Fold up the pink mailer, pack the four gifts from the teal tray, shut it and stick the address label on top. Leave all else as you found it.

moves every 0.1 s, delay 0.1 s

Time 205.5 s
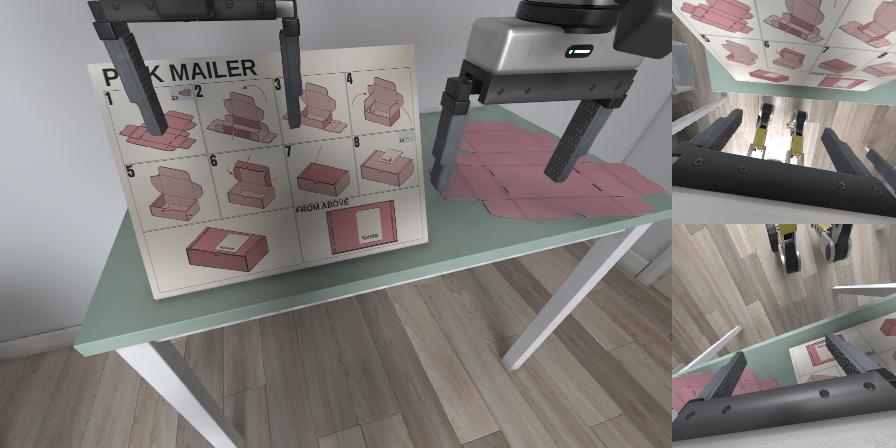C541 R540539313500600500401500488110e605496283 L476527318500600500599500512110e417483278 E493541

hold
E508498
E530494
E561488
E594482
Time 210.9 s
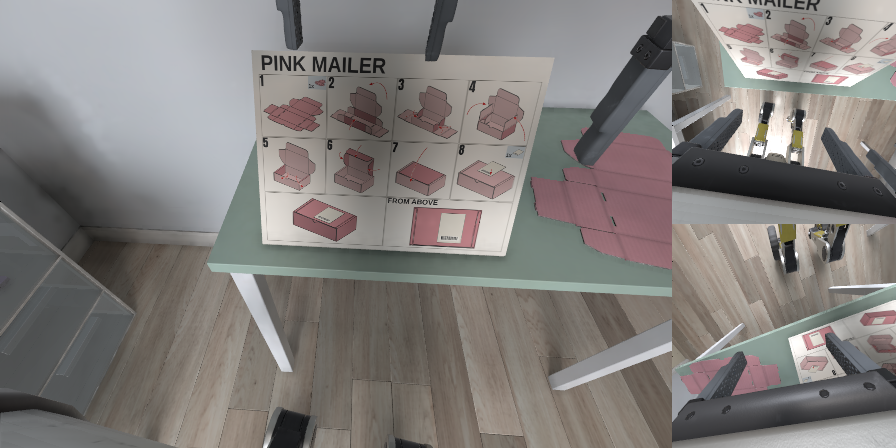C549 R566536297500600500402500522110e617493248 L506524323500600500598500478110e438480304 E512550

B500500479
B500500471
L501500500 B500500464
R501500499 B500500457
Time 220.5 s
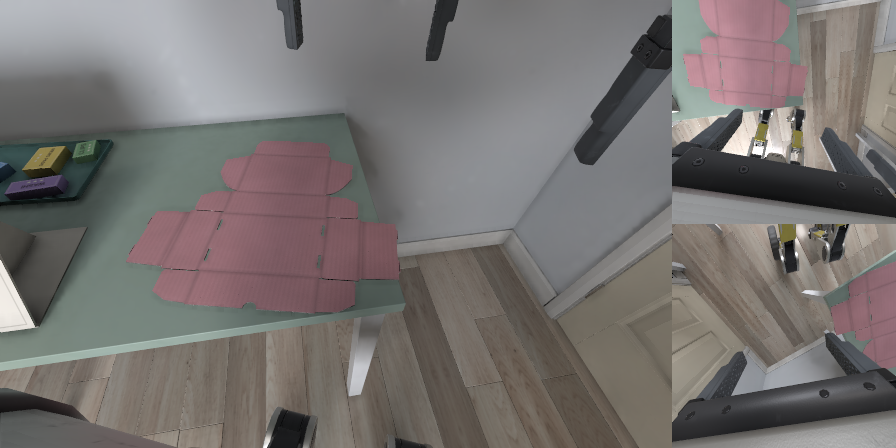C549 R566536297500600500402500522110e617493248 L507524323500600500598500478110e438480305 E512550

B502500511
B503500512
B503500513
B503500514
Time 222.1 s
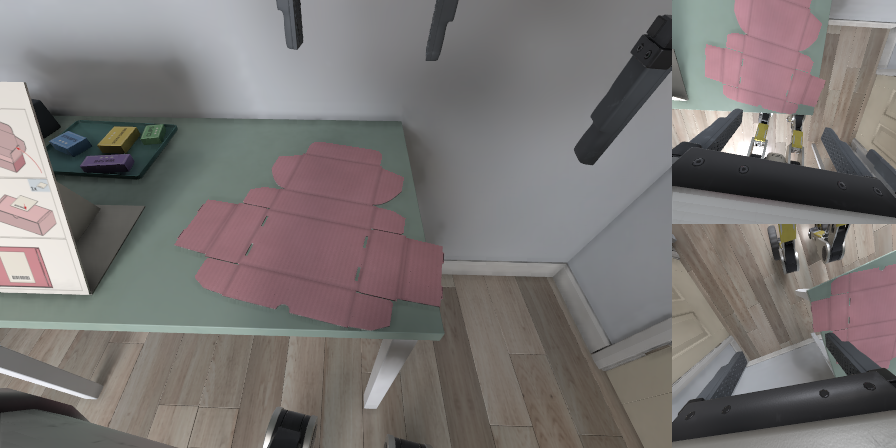C549 R566536297500600500402500522110e617493248 L507524323500600500598500478110e438480305 E512550

B504500516
B503500515
B503500514
B503501513
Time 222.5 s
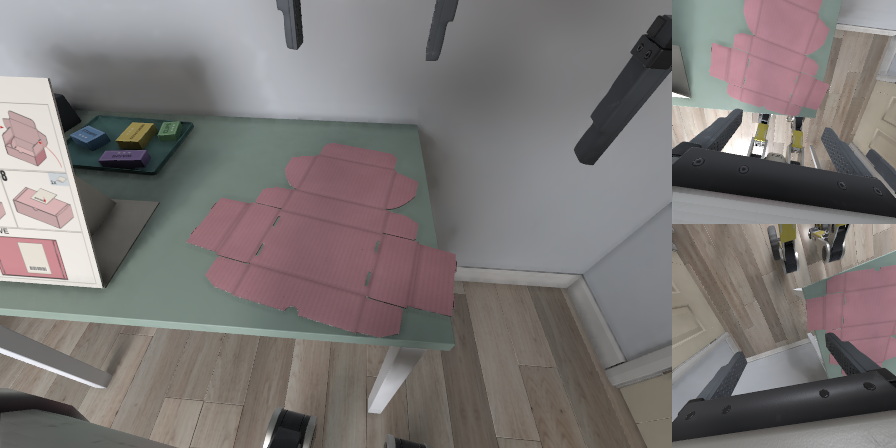C549 R566536297500600500402500522110e617493248 L507524323500600500598500478110e438480305 E512550

B503501511
B502500510
B502499509
B501500508
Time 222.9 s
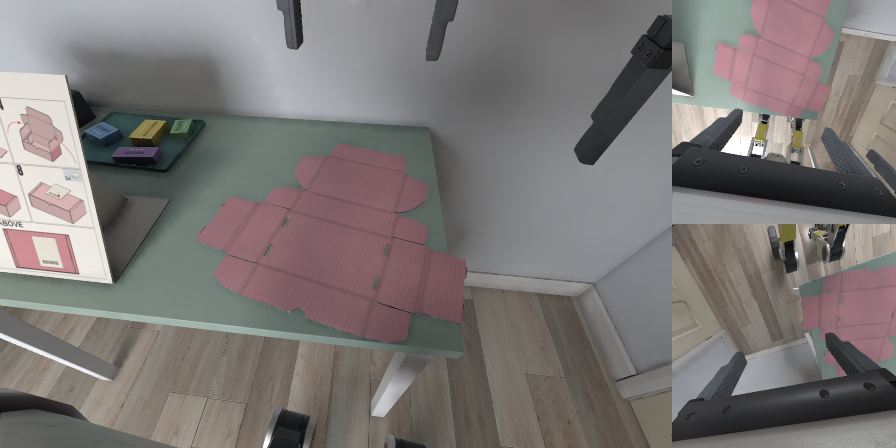C549 R566536297500600500402500522110e617493248 L507524323500600500598500478110e438480305 E512550

B501500507
B501500505
B501500503
L500500500 B501500502
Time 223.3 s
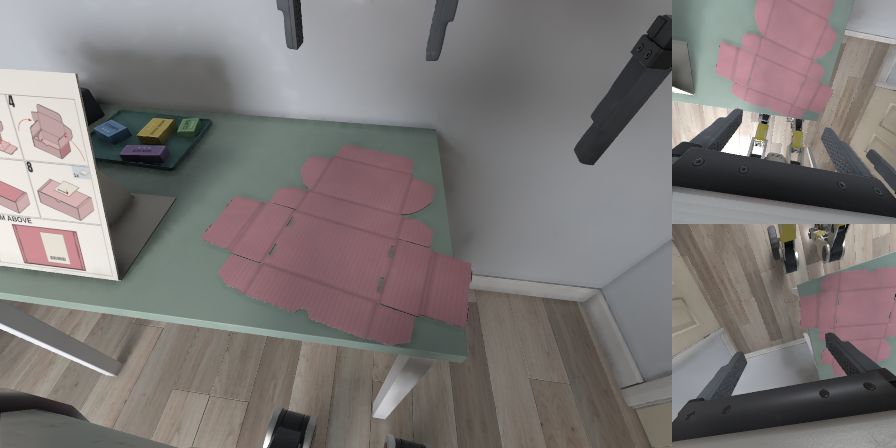C549 R566536297500600500402500522110e617493248 L507524323500600500598500478110e438480305 E512550

hold
hold
hold
hold
hold
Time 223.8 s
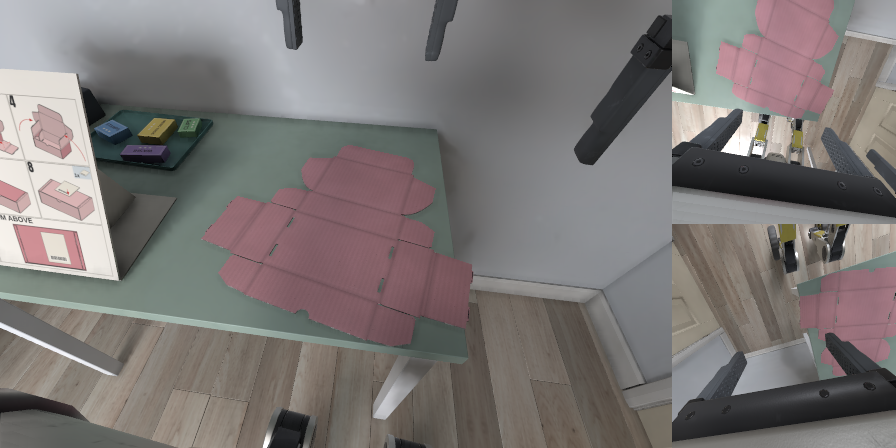C549 R566536297500600500402500522110e617493248 L506524323500600500598500478110e438480305 E512550

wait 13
R477517502501514500494 L497521504496499501500
R455535504501527501487 L495541507491498501496
R445543506501532501500e473488534 L493551510489498501500
R445542505501533501494e466486536 L493549509489498502500
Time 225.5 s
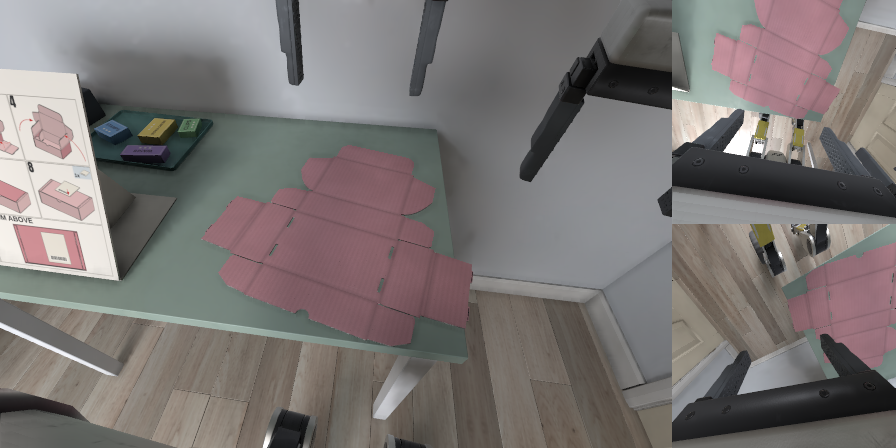C550 R551548299500600501414499551097e610490257 L505538326499599489598499480106e437488309 E512550

R445541503502534501500 L494549508490498502500
R445542504502534501494 L494549509490497501496e501525513
R445542505502533502500 L493549509490497501500
R445542504502533502494 L493548508490498502500
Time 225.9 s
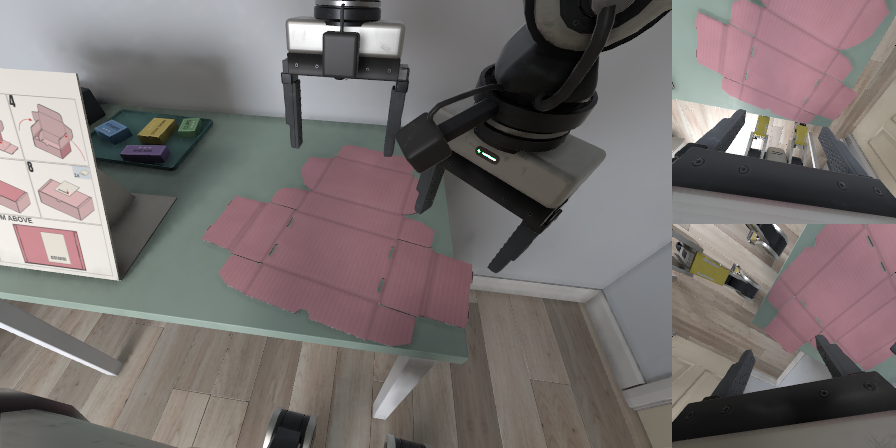C549 R527566301500600503448497586085e591486274 L502559329497597474599499484102e438500316 E512550

R446542504502533502500 L494548508490498502500
R446542505502533501493e434508528 L494548509490498501496
R445542505502534501500e432512522 L494548509490498501500
R445542505502534502494e432519517 L494548509490497502500
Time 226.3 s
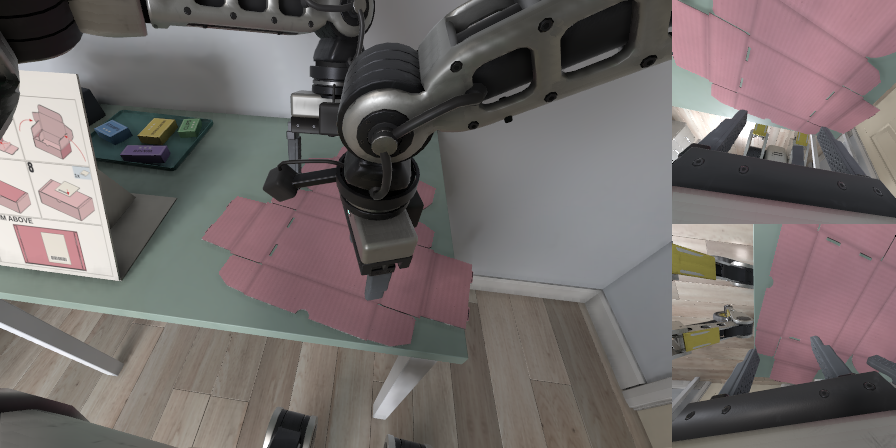C549 R504584303502600505495495600072e563490287 L499580333496591459599499487098e441514320 E512550

R446542505502533502500e441532516 L494548508490497502500
R449538504502531501500e454544515 L495545508490498501500
R467524502501520501500e474534509 L497528505
R488509501e492514503 L499509501499500500497
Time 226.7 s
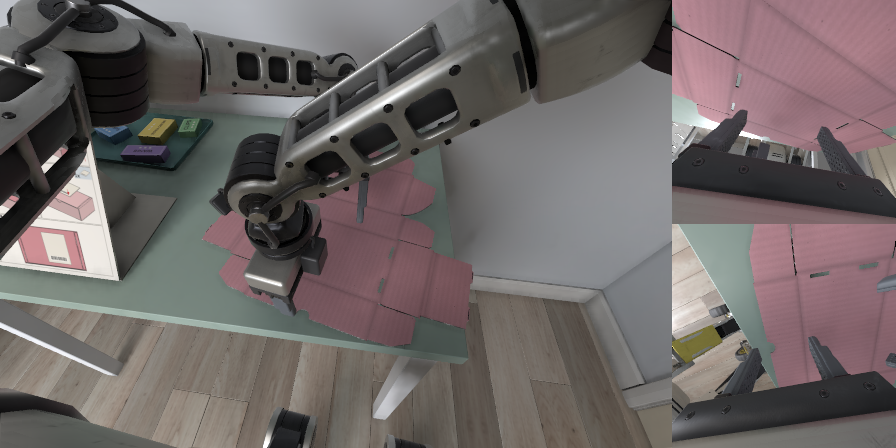C550 R485598304503600506535494593066e543505293 L497598336495585447600500490098e448528321 E512550

L500499500501500500497
hold
hold
hold
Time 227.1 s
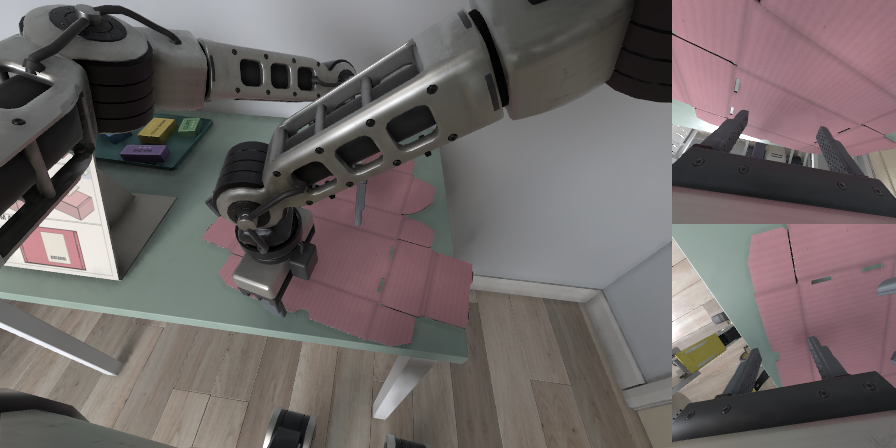C549 R484599304503600506536493593066e543505293 L497597336495585447600500490095e447527321 E512550

R500507501e504511504 L500509500
R500514502e505519506 L500517500
R500517503499500501500e507525507 L500521500
R501515503e508525506 L500519501
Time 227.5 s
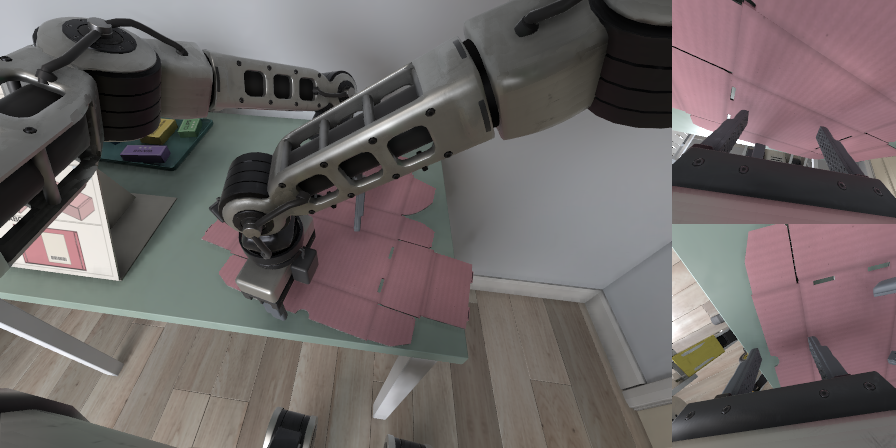C549 R484604305502600506536494593066e545512295 L497603336495585447600500491095e449531321 E512550

R502510504499500500500e506514503 L500512500
R503504507e502505501 L500510500
R504502511
R504501511500500500500
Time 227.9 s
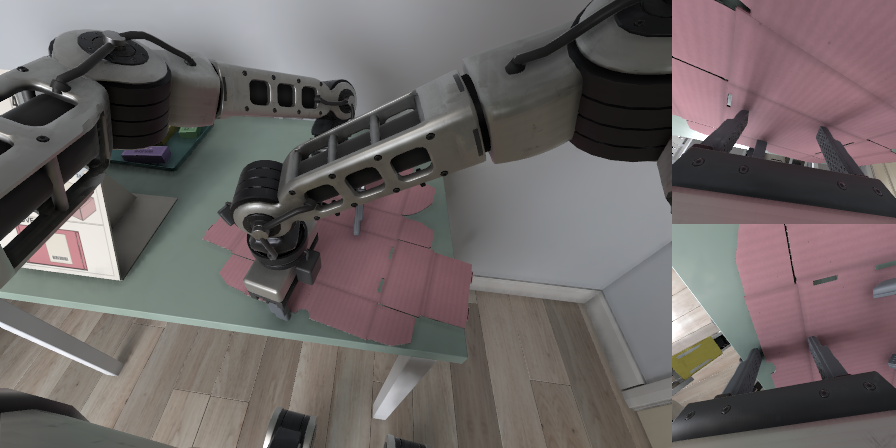C549 R485606307502600504536496593067e547517297 L497604337495585447600500490095e450532322 E512550

R503499509496500502500
R503496507493500503500
R503495507493501503500
R502493507495501502495
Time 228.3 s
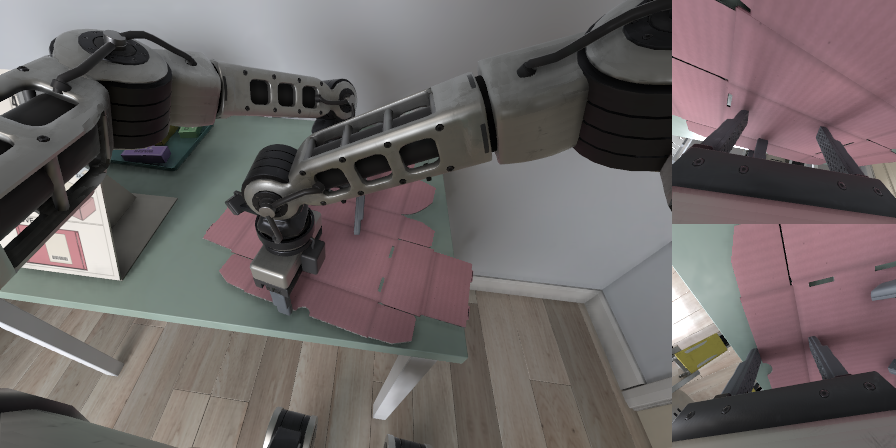C549 R486605308498600495536506593067e551519297 L497604337495585447600500491095e450532321 E512550

R502489507504500498500
R503483509514500495489
R503481510519501493500
R504480512520501493486
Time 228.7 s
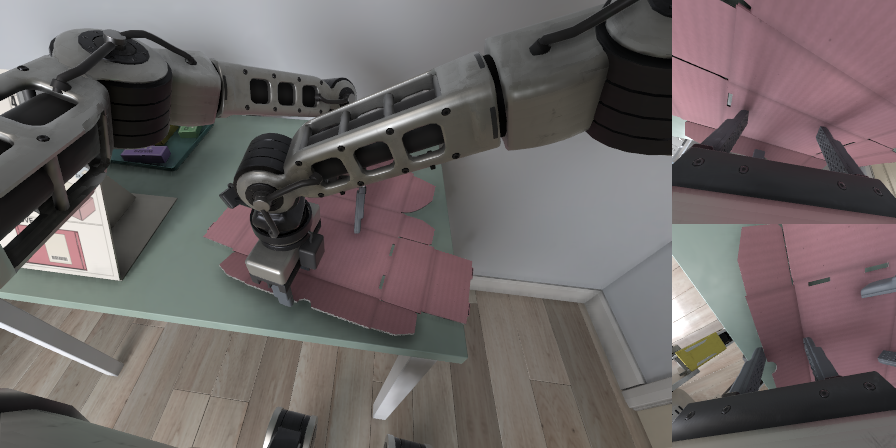C549 R486599309503600507536492593054e548512296 L497604338495585448600500491095e450532322 E512550

R504482513519500493500e486476492
R504486511518500493490e489488495
R504490512518500493500e490496497
R505493516517500494492e492502499
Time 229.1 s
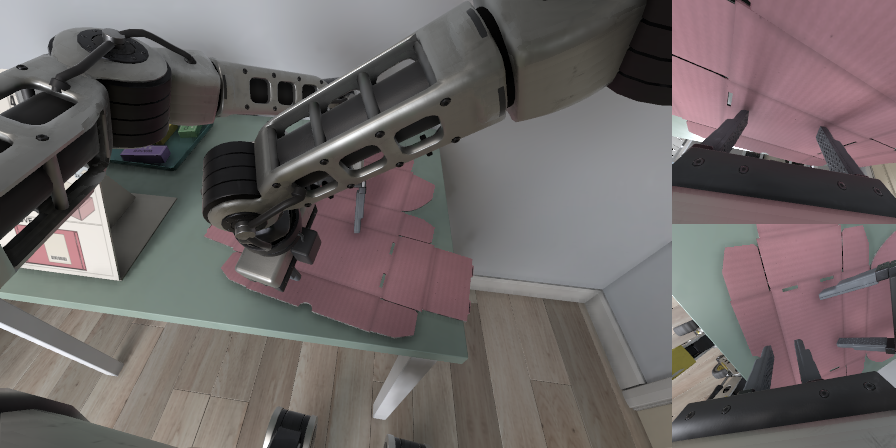C549 R488593314513593534534464587030e543505294 L497604338495585448600500490095e450532321 E512550

R507499521515500494500e497509502
R509505524512500495493e500515504
R509513524507500497500e506522506
R508518521e513531508
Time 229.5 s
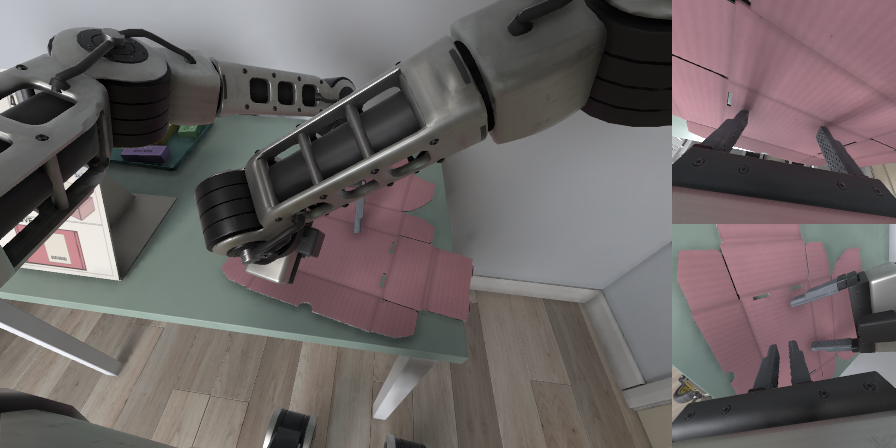C549 R491594323519585549531447579015e543512295 L497604338495585448600500490095e450531321 E512550

R506518514499500500500e511527506
R503515508498500501497e507518503
R502514505498500501500e505514502
R502513505498500501500e502509501
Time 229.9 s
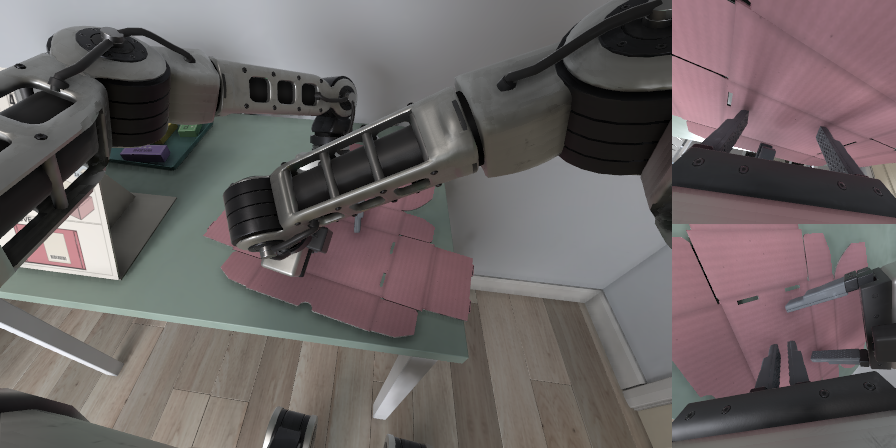C549 R493601327519586548531449580012e547521297 L497604338495585448600500490095e450531321 E512550

R501508504e501504500
R500503501e501502500 Le501503500
hold
hold
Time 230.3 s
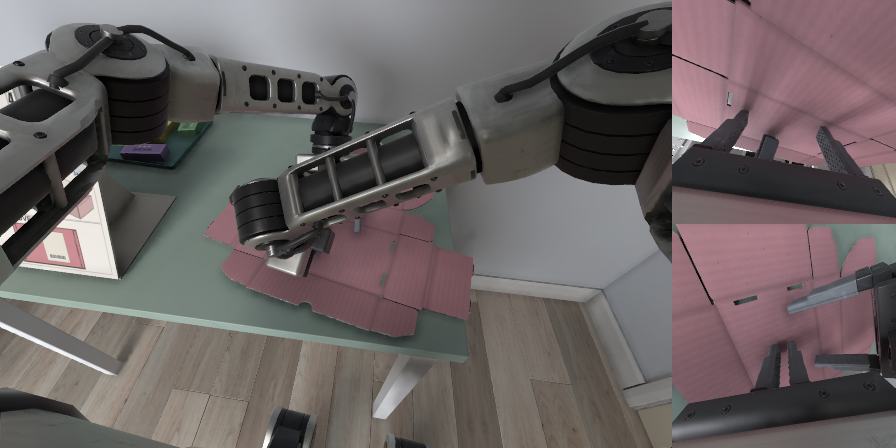C549 R493603328518586547531450581012e547523297 L497604338495585448600500490095e450531321 E512550

hold
hold
R497488491493499502524
R493478481487499505537
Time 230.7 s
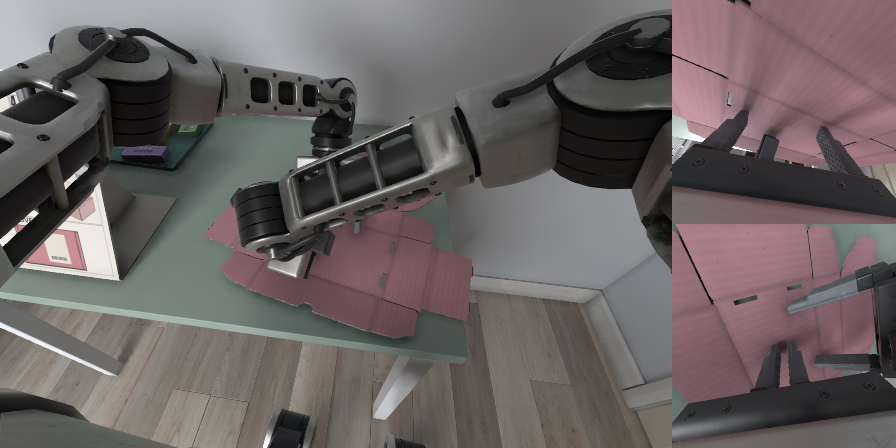C549 R493602327517588544531453583024e548522297 L497604338495585448600500490095e450531321 E512550

R490482471486499505500
R488493465487499505509
R487500463488500504500
R487503465490500503500
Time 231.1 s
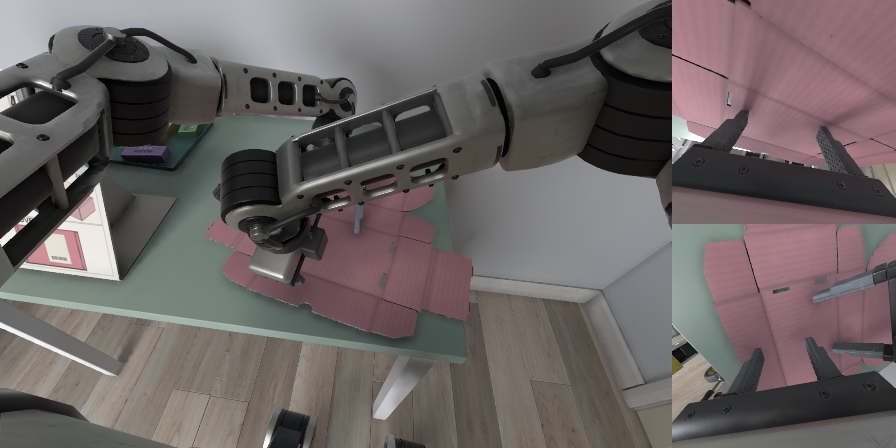C549 R488597313510596526534472590058e551521297 L497604338495585448600500490095e450531321 E512550

R490507476493500502500
R496510489
R499515498
R500518501499500501500
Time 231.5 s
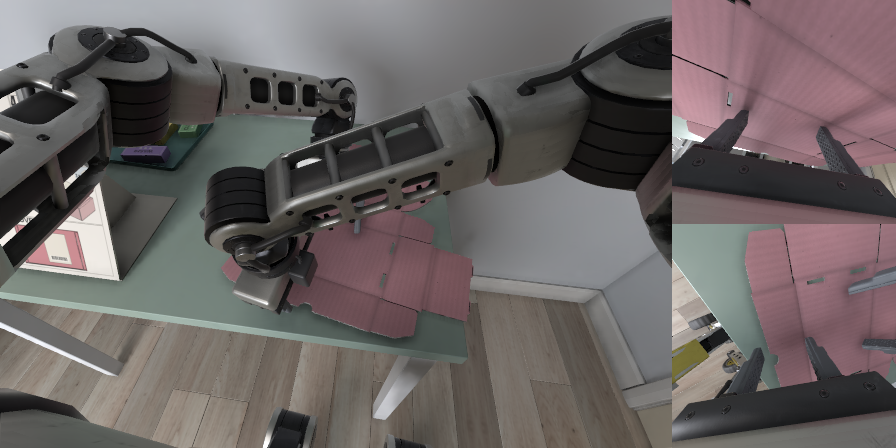C549 R485601306508598520534478592058e549524297 L497604338495585448600500490095e450531321 E512550

R502512505
R503505508
R503501508
R503499508
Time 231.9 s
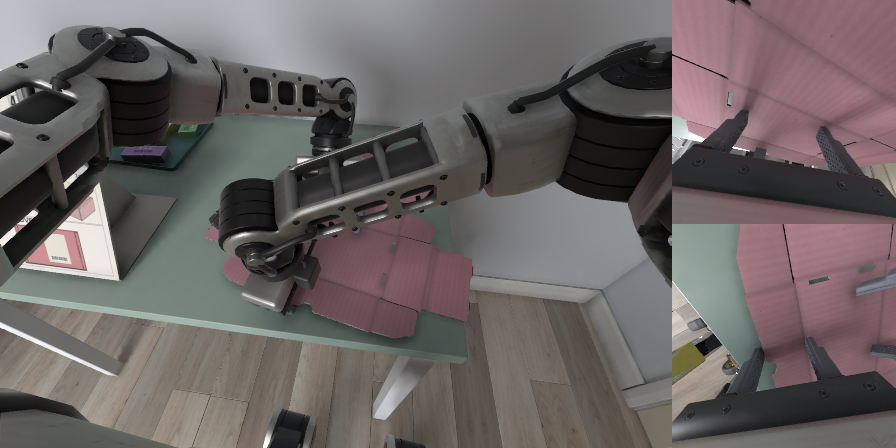C549 R486604308507598519534479592058e550526297 L497604338495585448600500490095e450531321 E512550

R502495507501500499500
R503491508503500499500
R504488510505500498500
R504486512506501498497
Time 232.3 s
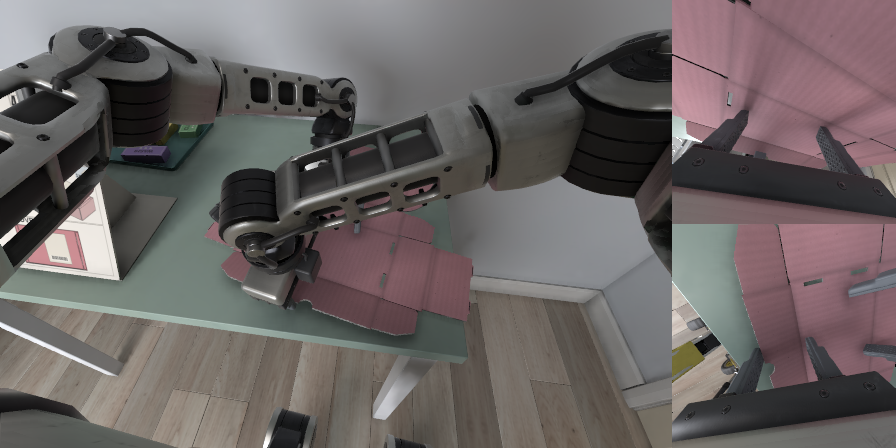C549 R486601309507598521533478592059e551524297 L497604338495586448600500490095e450531321 E512550

R505485514507501497500
R506484517508501497486
R506485518510501497500
R506488517511500496483
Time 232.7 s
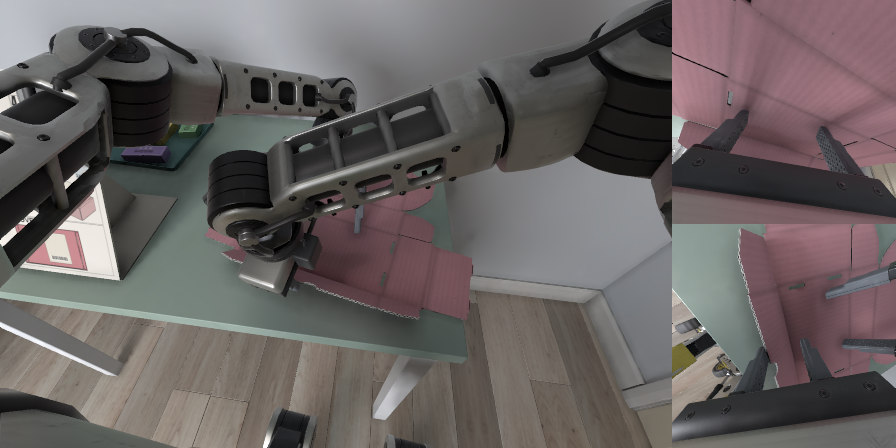C549 R488594313511595529533469589044e550519297 L497604338495586448600500491095e450531321 E512550

R507493518513500495500
R508497520514500495492
R509503524513500495500
R510509526511501496493
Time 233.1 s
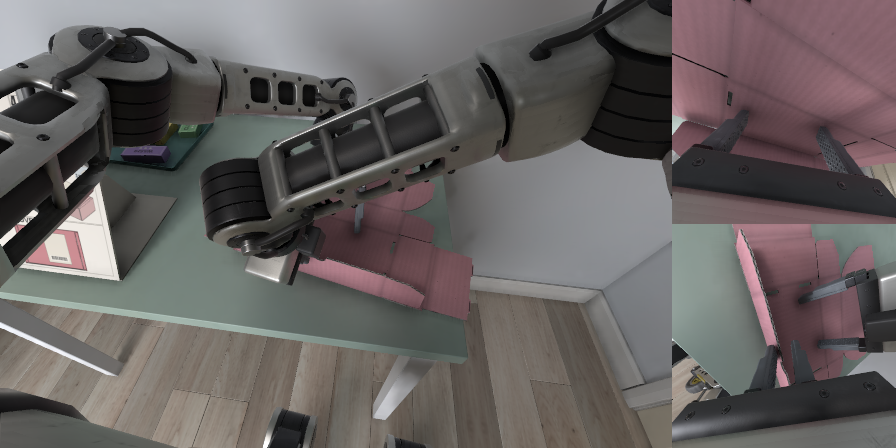C549 R491593320517587546530451582021e548516296 L497604338495586448600500491095e450531321 E512550

R509515524
R507518519501500499500
R505517513499500500500
R504517511498500501500
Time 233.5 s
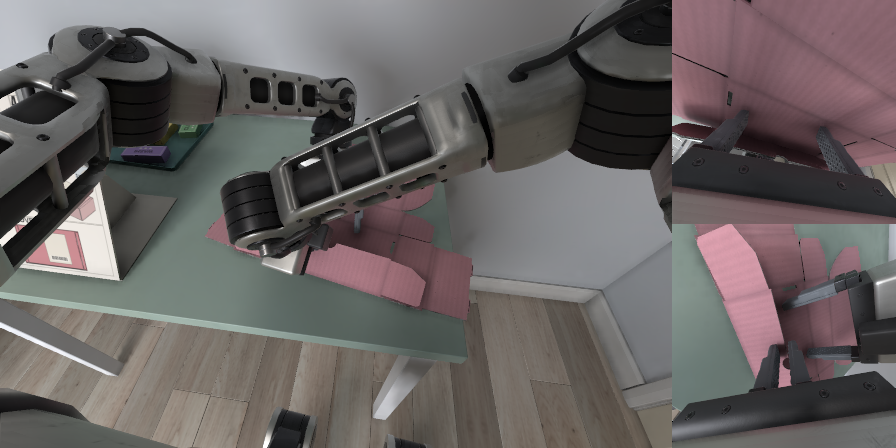C549 R493597327518585549530448580014e548519297 L497604338495586449600500491095e450531322 E512550

R504521511
R504523511499500500500
R504522510499500500500
R504521510
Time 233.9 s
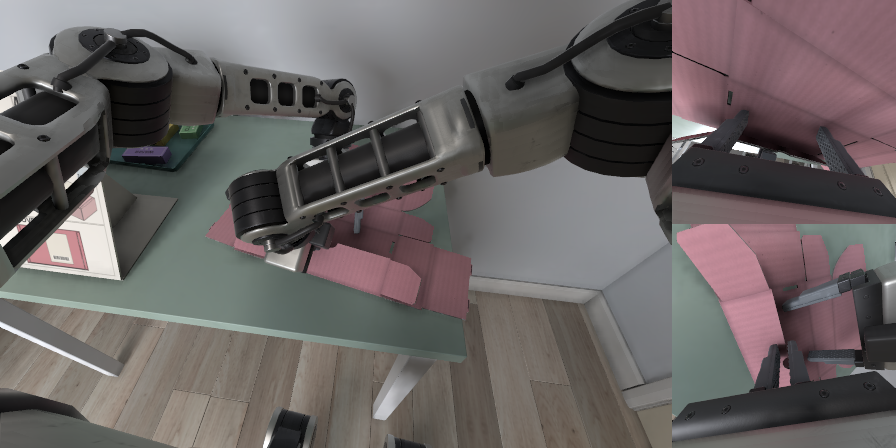C549 R493599329518586548530449581013e548520298 L497605339496586449600500491095e450532322 E512550

hold
hold
hold
hold
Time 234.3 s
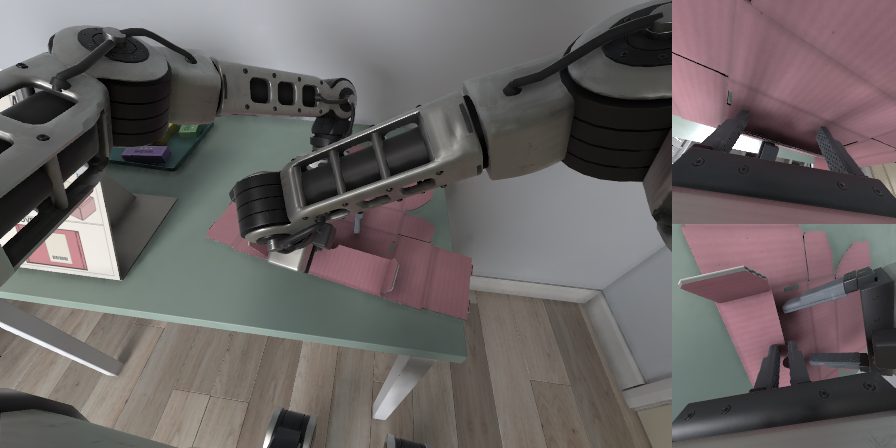C549 R494601329518587547530450581013e548521298 L497604338495586449600500491095e450531322 E512550

hold
hold
R499495497502500499500
R496479488503500499503
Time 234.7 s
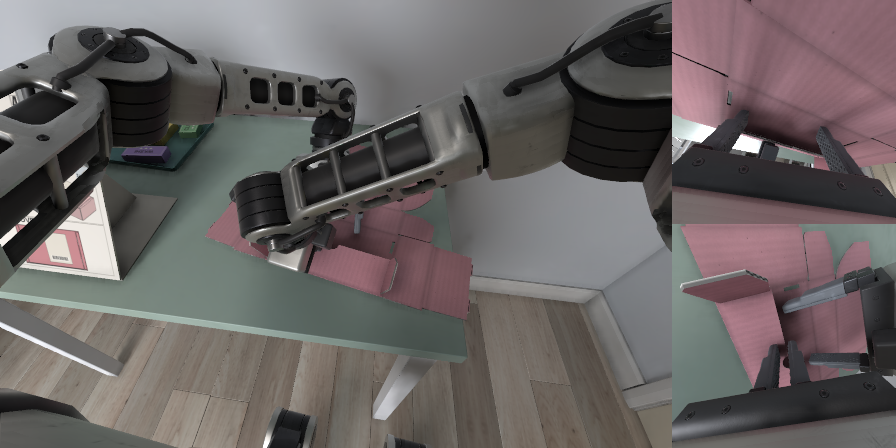C549 R493599328518586547530449581014e548520297 L497604338495586448600500491095e450531321 E512550

R492471477499500501500
R490470471495500503505
R496471478492502504500
R507474487490505507507
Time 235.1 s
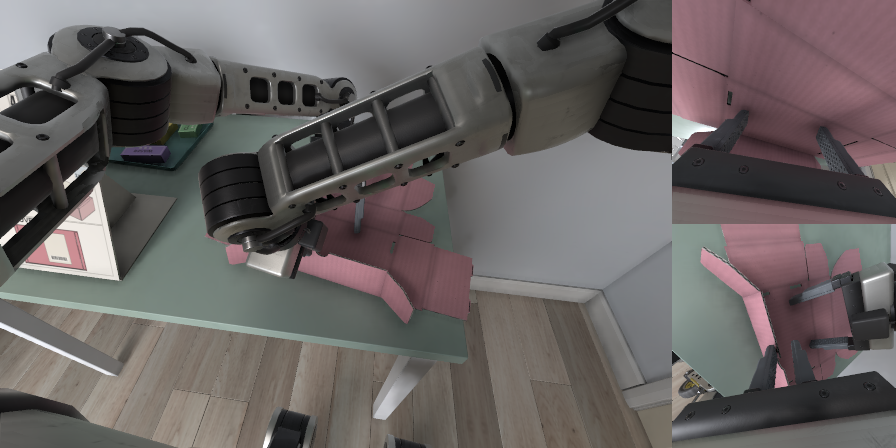C549 R491587318515589542533455583021e550513296 L497604338495585448600500491095e450531321 E512550

R528483495489513514500
R547491500489522519508 L499508498499500500496
R557496503489527522500e583507484 L501498505502499500500
R558498507490529523507 L502488515507499500487
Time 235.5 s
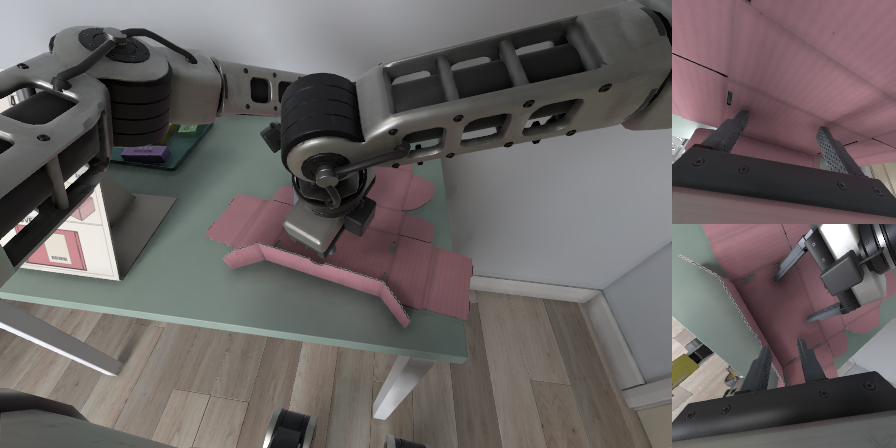C549 R508581317500597526564480574036e578513293 L497604338496586449600500491095e450531321 E512550

R555503517490532519500 L503484524512501498500
R549510530490534513506 L504489529515504497473
R541518544490535507500 L505497538520507496500
R534523552491535502505 L506500546525509495486
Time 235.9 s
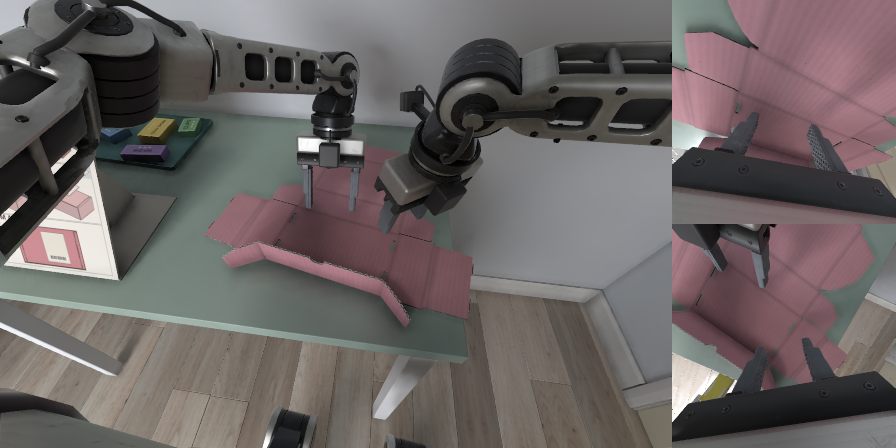C549 R529585329489598515594505535049e597521284 L499599351497595470599498486068e450525321 E512550

R530525555491535500500 L506500549527510494500
R528524555491534499506 L506499549526510494486
R524521547493529499500 L505499542523508495500e497493500
R519517539494523499500 L505499535519507496500e497495499
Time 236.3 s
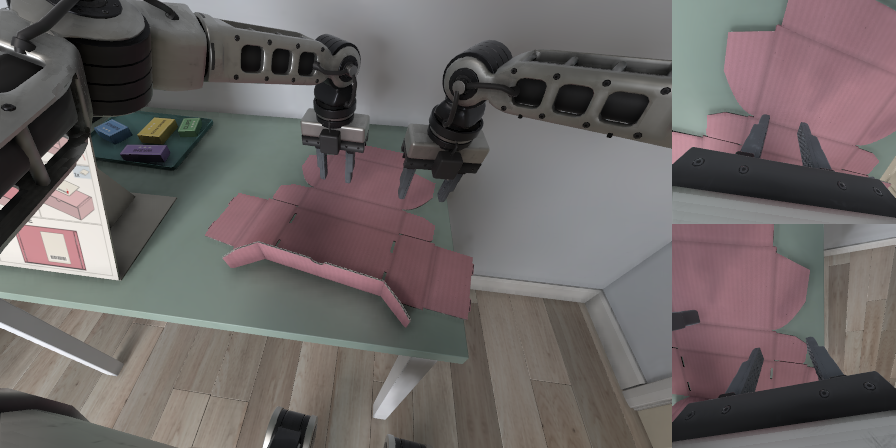C549 R541595351494600506599507486060e587528290 L502599370504600506596498471040e449522321 E512550

R517515534495521499500 L504498530517506496500e497497500
R511511524497514499500 L503500521512504497500
R504505510499506499500
R499500502
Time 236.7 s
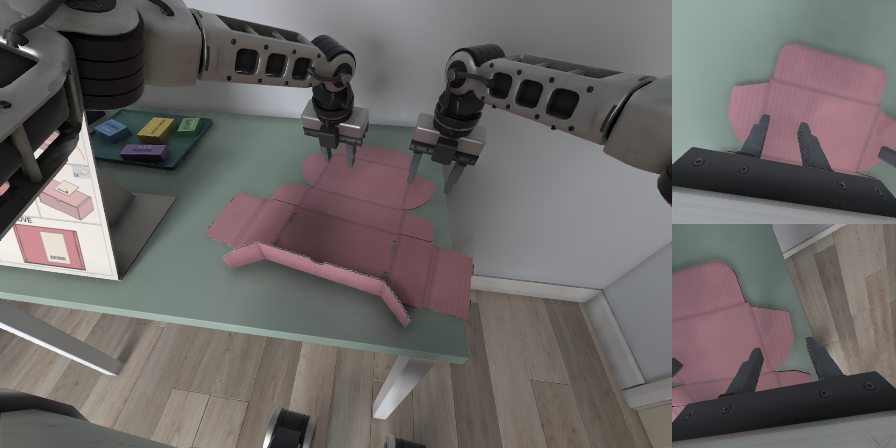C549 R547599361495600501593505465060e576532294 L503598379509597522594500465040e448521321 E512550

hold
hold
hold
R499507502 L500509501
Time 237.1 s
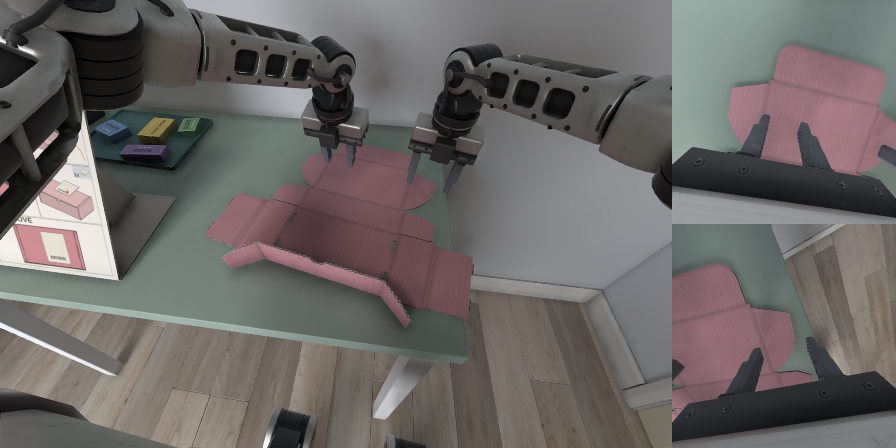C549 R546599361495600502593505465060e576532294 L503598379509597522594500465040e448521321 E512550

R499514503 L500517502
R498518503 L501521503
R498516503 L501518502
R495510503 L500511501
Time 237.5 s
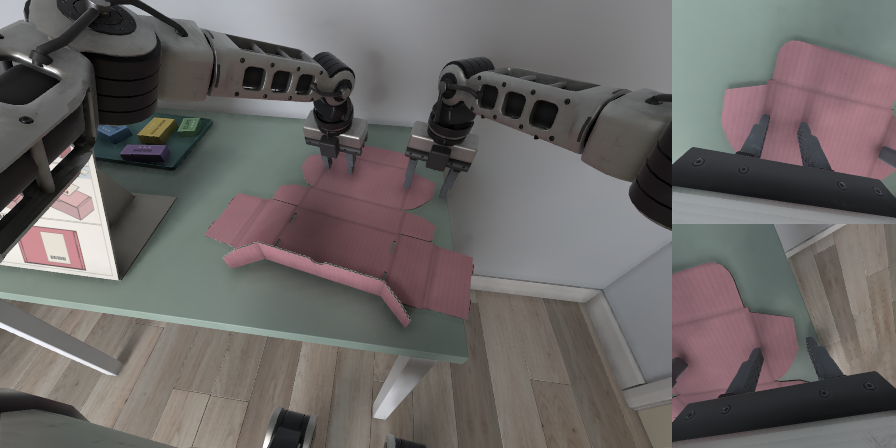C549 R546605362495600502594505465060e573536295 L504605380509597523594500465040e450526321 E512550

R493504504 L500509500
R491502504
R491502504
R494500503499500496500
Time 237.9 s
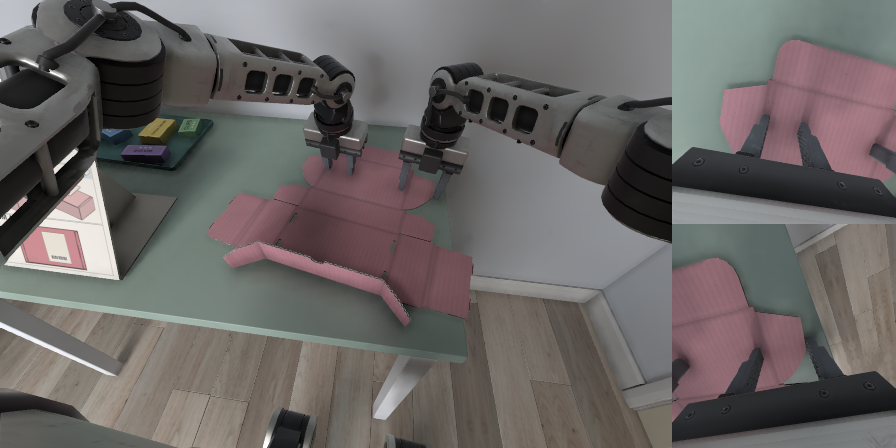C549 R543606363496600501593504465061e568537296 L504605381509597523594500465040e450526322 E512550

R496498502497500492500 L500509500
R496497502496499491500
R495496502497499494500
R494491502501500502500
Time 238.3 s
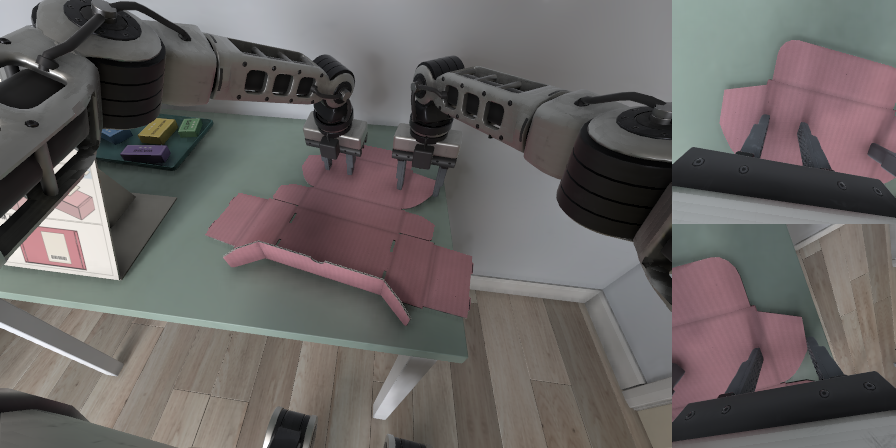C549 R543604364508600497593491465061e557536297 L503605381508597523594500466040e450526322 E512550

R492486503504500511493
R491482503506500517500
R488481503507499519488
R487483504507499519500
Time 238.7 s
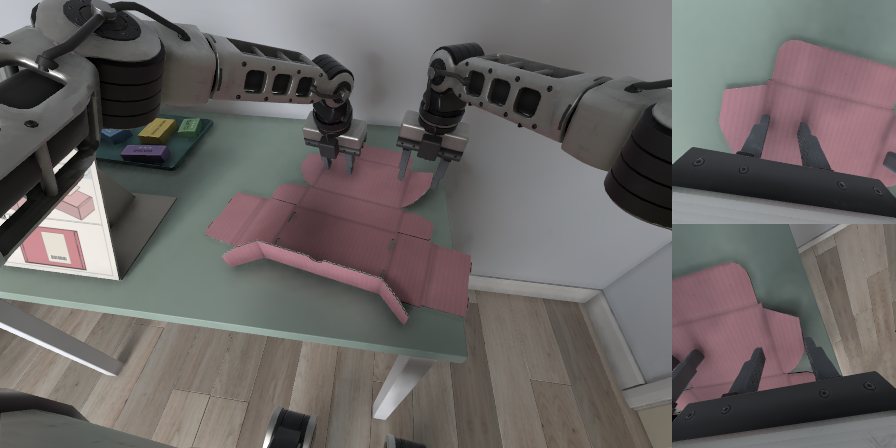C549 R540597364489599505593512466044e572533295 L503604381509597523594500466040e450526322 E512550

R490487505506500518490
R491491505506500519500
R492494504506500518500
R504494499505500515500
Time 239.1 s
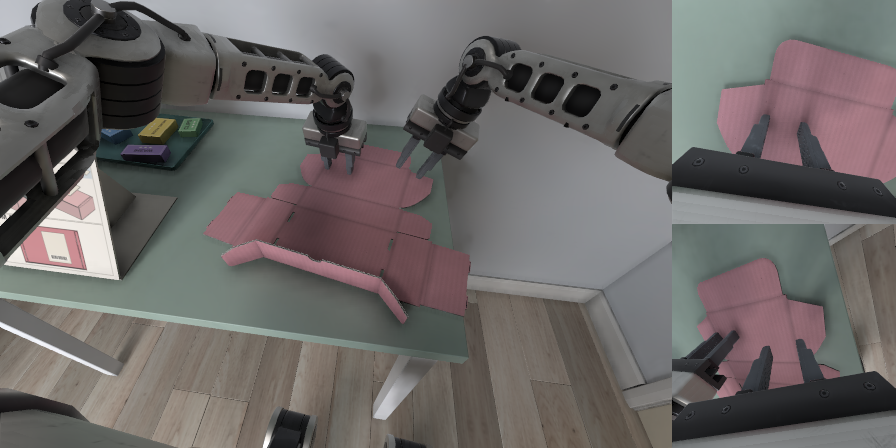C549 R536593366463592514586539468034e583535292 L503604381509597523594500466040e450526322 E512550

R518494494504500513500
R524502493504500512500
R521510494504500511497
R515514495504500510500
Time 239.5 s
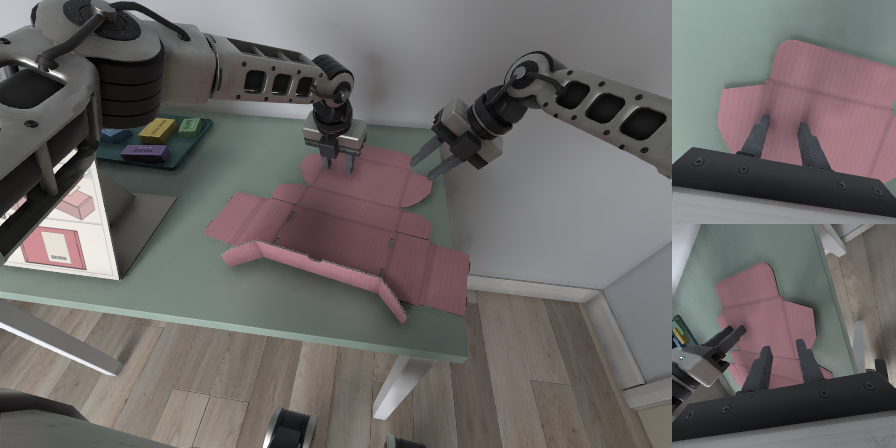C549 R544593363448583520578556471034e595540284 L503605381508597523594500466040e450526322 E512550

R510513497503500508495
R503512499503501506500
R497511502503501505500
R490514505504502506491
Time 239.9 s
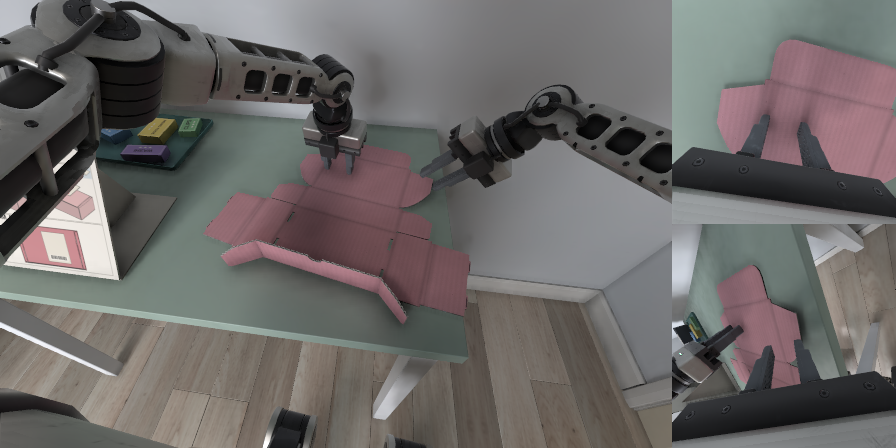C549 R546598362440576524571565474029e599546280 L503605381508597523594500466040e450526322 E512550

R486516507505503507500
R489511504
hold
R498502501
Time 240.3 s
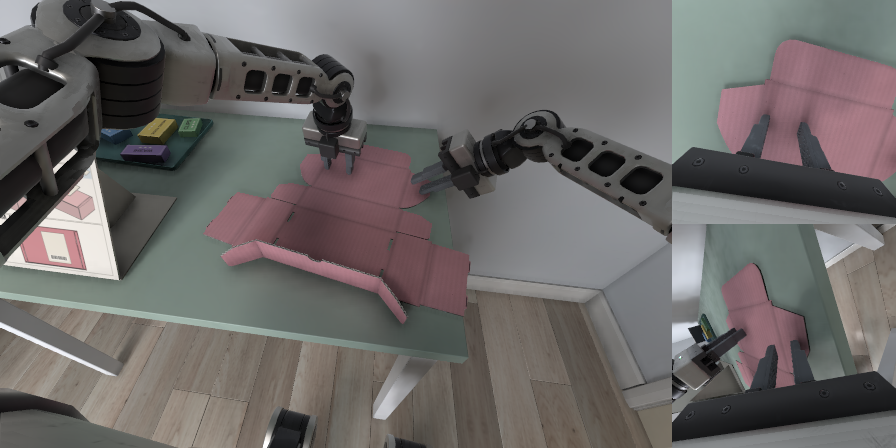C549 R542602364436571529567570475020e597550280 L503605381508597523594500466040e450526322 E512550

R499502501500500500500
R500502500500500500480
R500502500
hold
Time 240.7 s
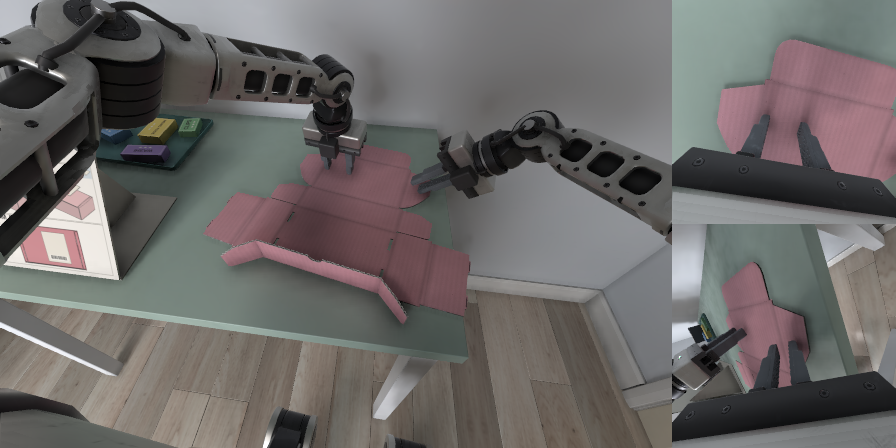C549 R542602364436571529567570475000e597551280 L503604381508597523594500466040e450526322 E512550

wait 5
R500502502
hold
hold
hold
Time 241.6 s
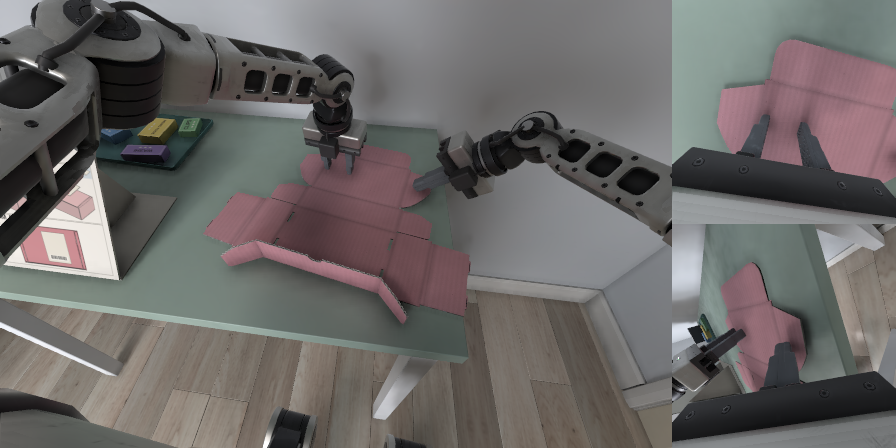C549 R542602364436571530567570475000e597551280 L503605381508597523594500466040e450526322 E512550

R501487501 L502502498
R501475500499500497515 L502494498
R502478499496500490500 L501487498
R503491498492499483525 L500483500
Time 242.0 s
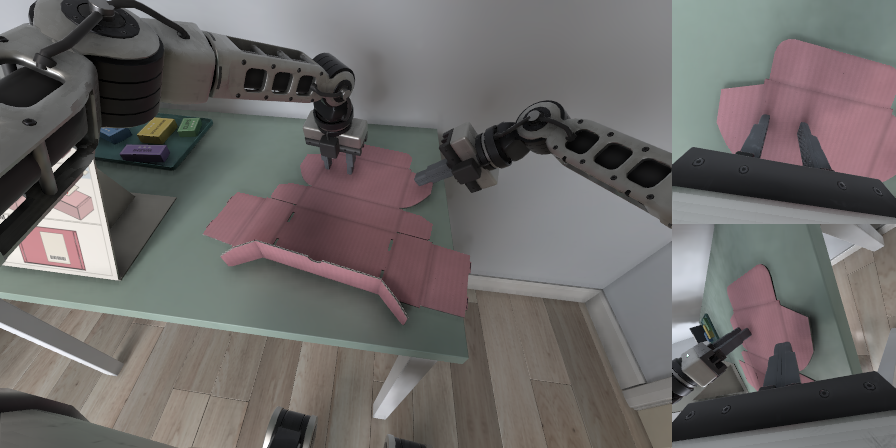C549 R542596364438574529569568474015e598545281 L504603380508597522594500465040e449524321 E512550

R506500498488499475500 L500490500
R509504497486499469522 L500497500
R510503497485499466500
R510501497486499468500
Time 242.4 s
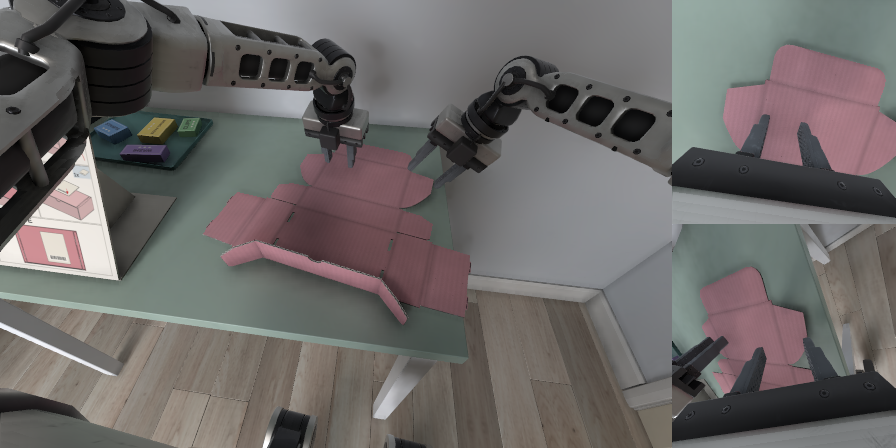C549 R545596363471595512589531466060e585533291 L503599380509597522594500465040e449523321 E512550

R506500498492499480500
R502500499497500492500
hold
hold
